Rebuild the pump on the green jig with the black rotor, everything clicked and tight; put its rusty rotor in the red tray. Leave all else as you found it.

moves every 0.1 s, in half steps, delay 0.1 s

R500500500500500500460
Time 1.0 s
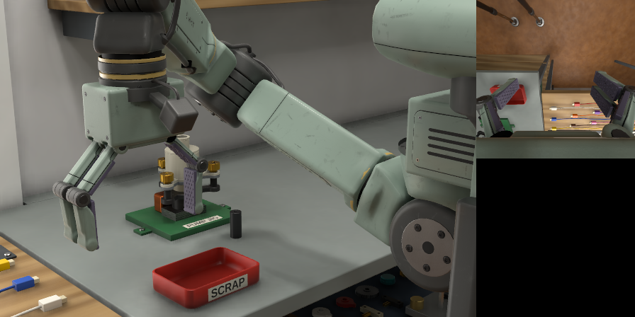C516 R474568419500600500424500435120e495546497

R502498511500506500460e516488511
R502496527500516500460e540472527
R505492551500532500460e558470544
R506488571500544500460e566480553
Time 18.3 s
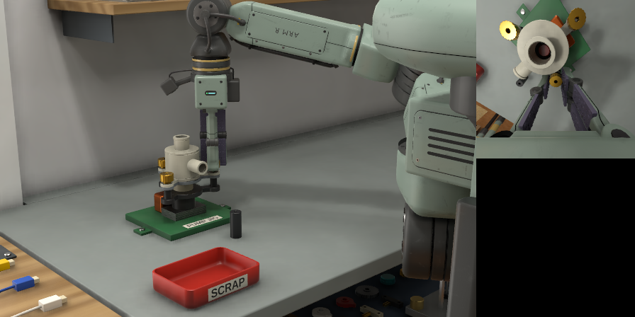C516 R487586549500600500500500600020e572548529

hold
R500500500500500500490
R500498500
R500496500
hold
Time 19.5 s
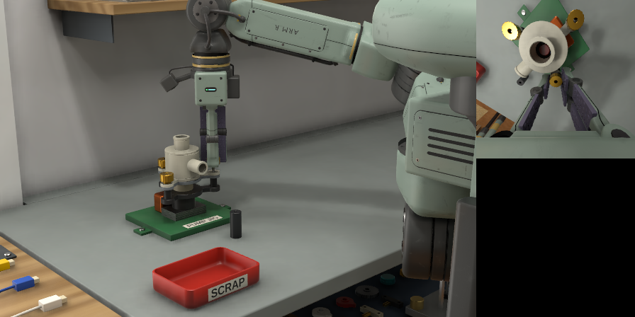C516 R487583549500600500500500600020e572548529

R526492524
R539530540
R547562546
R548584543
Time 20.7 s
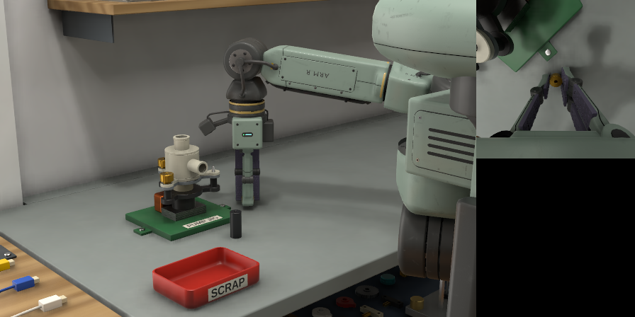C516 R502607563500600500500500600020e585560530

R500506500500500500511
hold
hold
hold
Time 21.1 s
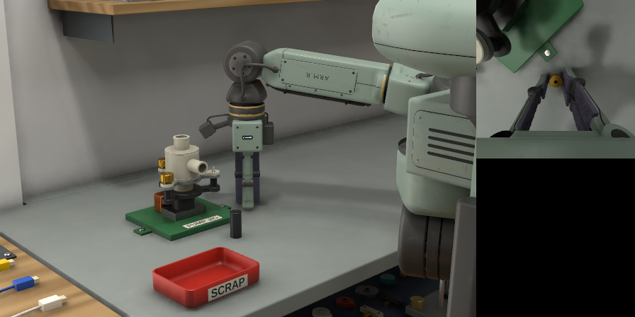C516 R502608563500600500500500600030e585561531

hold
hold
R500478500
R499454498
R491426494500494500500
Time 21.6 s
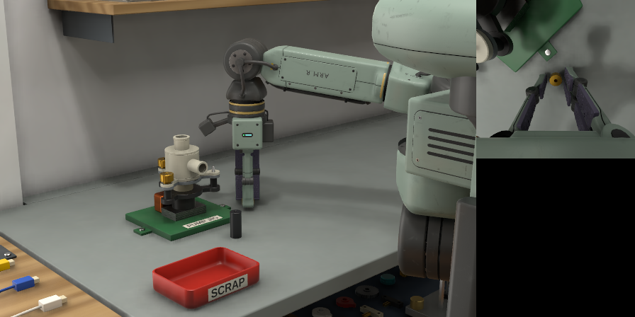C516 R502606563500600500500500600031e585560530

R484412486500488500497
R473406475500478500500
R462410465500468500500
R454414460500462500500
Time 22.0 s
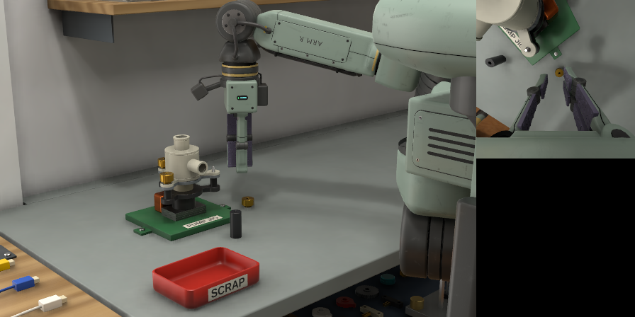C516 R498588559500600500489500599028e580552529

R453416458500462500500
R451422455500458500500
R447430453500456500500
R441444447500452500500
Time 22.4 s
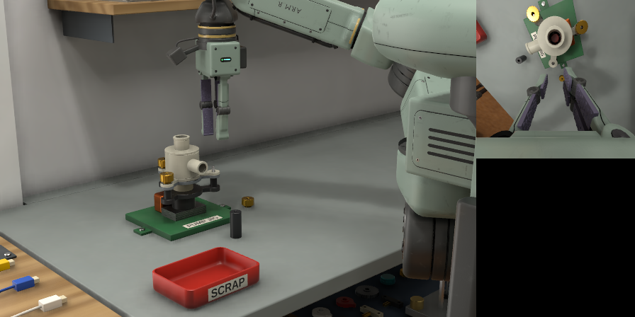C516 R488571550500600500461500592028e570545528

R439464446500450500500
R437482443500446500500
R438498445500448500500
R448514454500458500500
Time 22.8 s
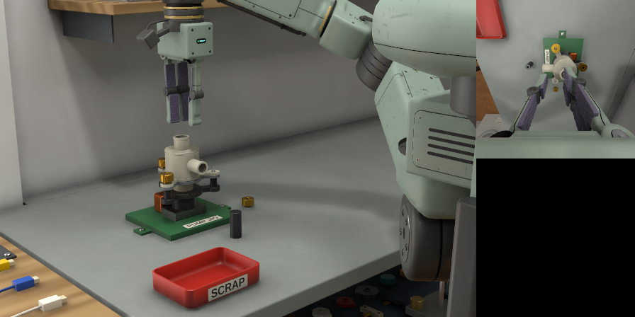C516 R475564539500600500431500572028e558541527

R463530466500470500500
R481556484500484500500
R491578494
R500578500
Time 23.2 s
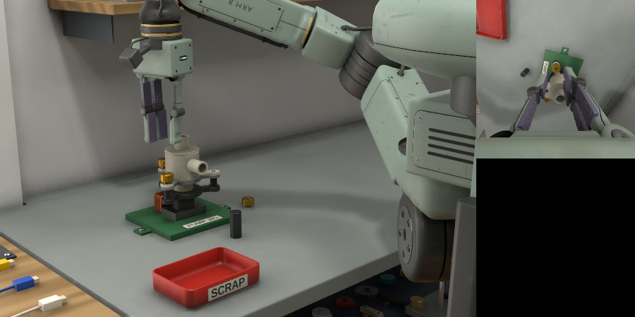C516 R468573533500600500418500558028e552544528

R501564502
R500544500
R500530500
R500518500
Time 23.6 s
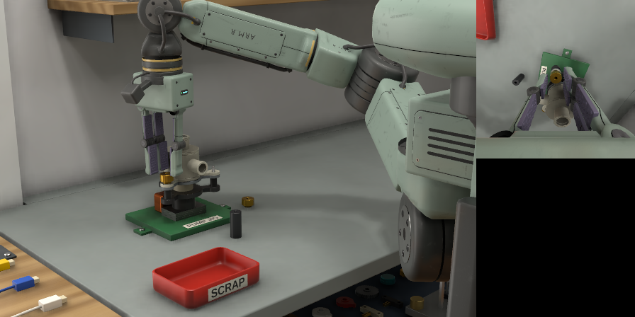C516 R468585533500600500418500558028e554551531

R500512500
R500508500
R500506500500498500472
hold
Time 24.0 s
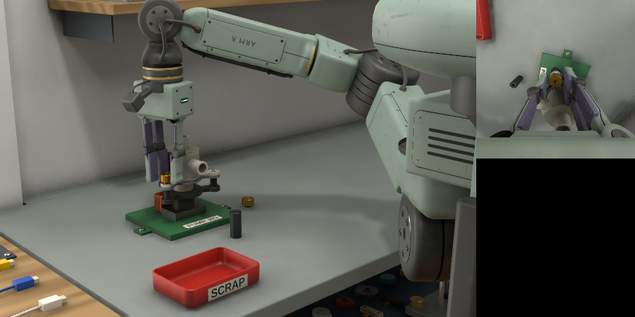C516 R468587533500600500418500558028e555553532

hold
hold
hold
hold
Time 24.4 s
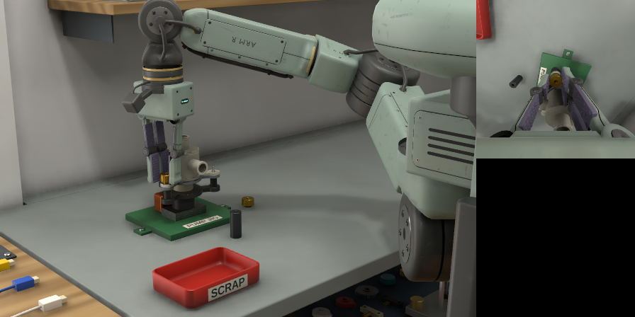C516 R468587533500600500418500557021e555553532

hold
hold
hold
hold
R500498500500474500500e502488496
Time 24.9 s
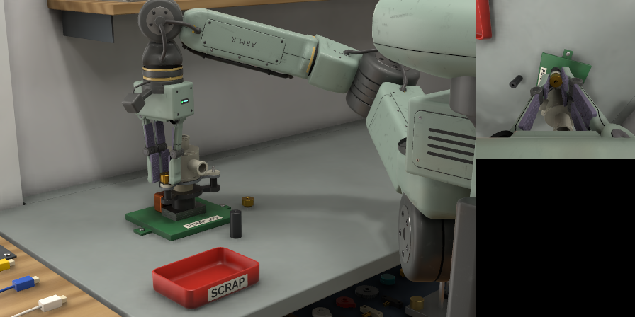C516 R468587533500600500418500557020e555553532

R500498500500448500500
R500498500500434500500e500500500
R500498500500438500500
R500498500500458500500
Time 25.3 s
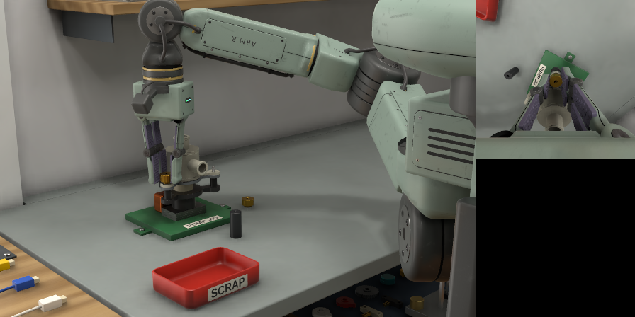C516 R468587533500600500405500532020e555552532

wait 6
R500496500
hold
hold
R500496500500500500510
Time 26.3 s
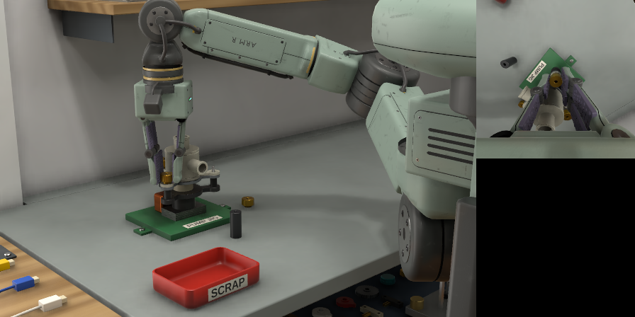C516 R468587533500600500401500514020e555553532

R500496500500500500504
hold
hold
R502502487493500500500
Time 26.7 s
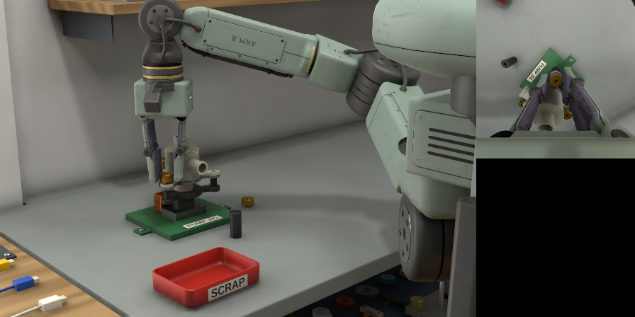C516 R468587533500600500401500514024e555553532

R503500463482500502500e506504501
R497498457480500503500e506496499
R490498473e497486495
R490500511504500500500e493480493
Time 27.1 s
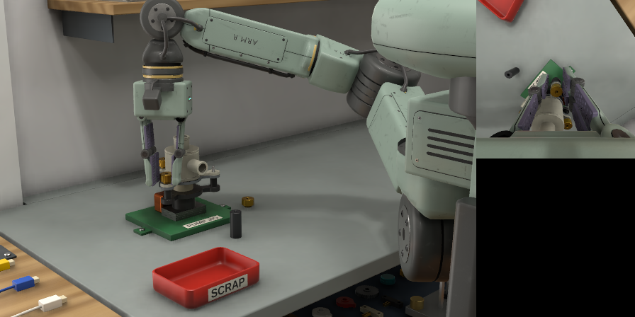C516 R467586527498600490401500514024e555552531

R497502551521500496500e496474490
R510502558526500496500
R515500535
R512500493498500501500
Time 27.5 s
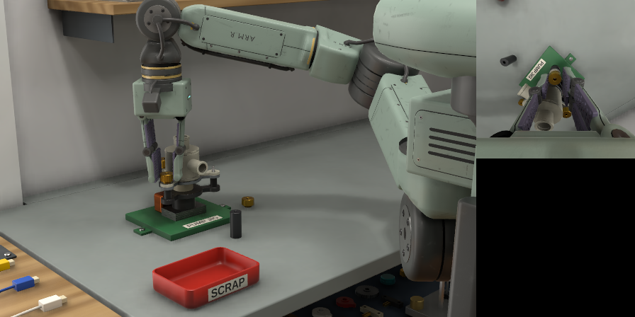C516 R469587535501600503401500514024e556548530

R502498450479500504500
R494498440473500502500
R486498462482500502500
R488500507502500499500
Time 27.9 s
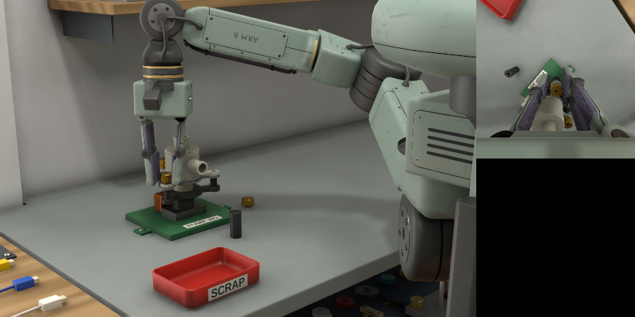C516 R468586528499600491401500514024e556550531

R497502549521500496500
R510502558526500496500
R516500537518500498500
R511500495498500501500
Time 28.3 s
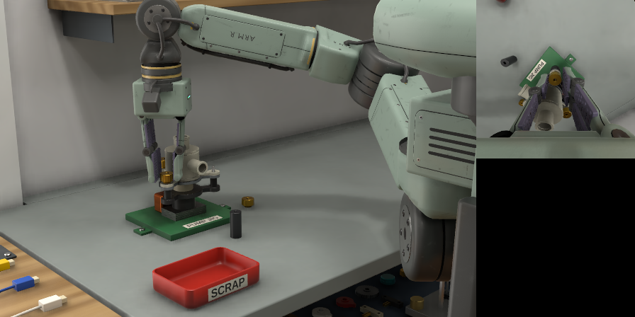C516 R468587535501600502401500514024e555548530

R502498450479500504500
R494496440473500505500
R486498462
R489500505502500499500
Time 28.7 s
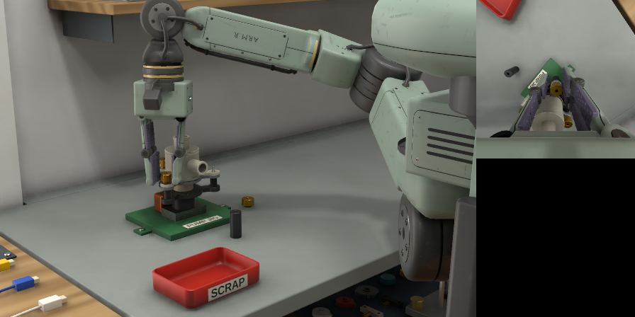C516 R467586527498600491401499514024e555551531

R497502549521500496500
R510502558526500496500
R517500539518500498500
R513500494498500501500
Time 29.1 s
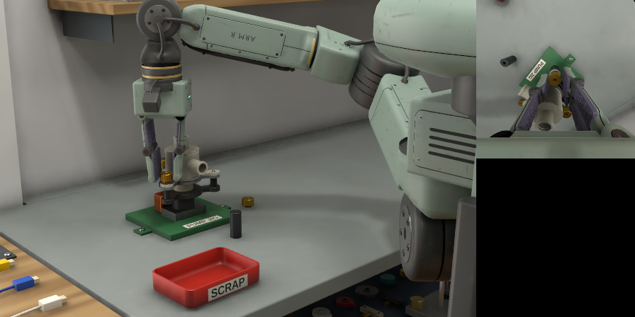C516 R468587535500600503401500514024e555549530

R502496450479500504500
R494496440473500502500
R487498463482498502500
R490500506502500499500
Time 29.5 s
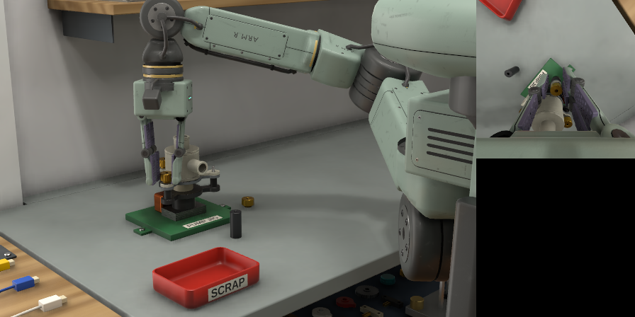C516 R468586528498600491401500514024e556550531

R497502549521500496500
R510500558526500496500
R516500537518500498500
R512500493498500501500
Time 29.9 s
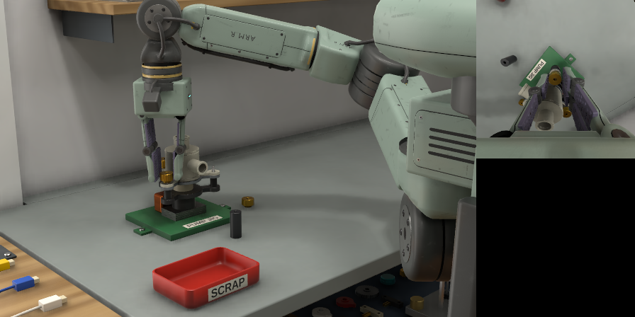C516 R468586535500600503401500514024e555549530

R502498450479500504500
R494498440472500503500
R486498462
R488500507502500499500
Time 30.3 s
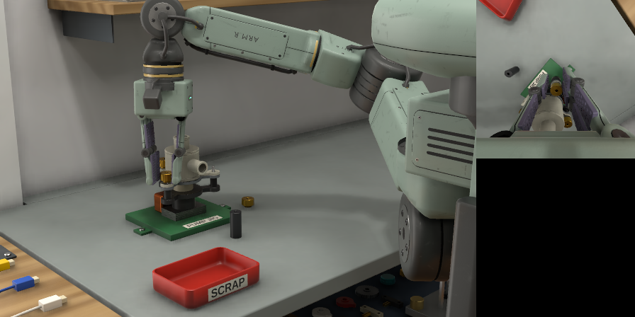C516 R467586527498600490401500514024e555551531

R497502549521500496500
R511502556526500496500
R516500537518500498500
R512500493498500501500
